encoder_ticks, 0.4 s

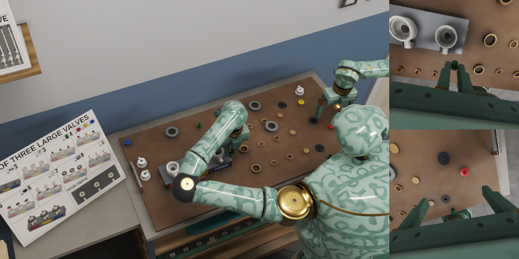R joints 135 44 -100 120 -102 108 -130, 444 -167 144, 1 0 -100, -17 -99 0, 110. L joints 119 64 -83 124 149 -126 103, 440 273 126, 0 -1 -100, -6 -100 1, 15. Torso joints 176. Base. Camera -325 751 1348, 58 -25 -78, -40 -92 1
3587,2550,916,3417,889,3276,565,110,3399,2773,1101,3456,3746,611,3222,15,176,0,0,2048

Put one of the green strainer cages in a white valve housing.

3590,2549,916,3416,890,3278,564,110,3361,2847,1133,3326,3741,531,3066,14,175,0,0,2048
